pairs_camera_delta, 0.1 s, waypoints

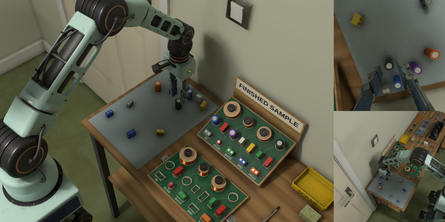R 42 -57 1419, 1 63 78, -67 -57 48, 39. Base. Camera 1131, -1 -63 -77

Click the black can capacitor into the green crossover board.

position x=+0 y=+10 z=+12 rotation rx=-0.2 ry=+0.0 rz=+0.0 | base forward=+0 left=+0 turn_left=+0.0
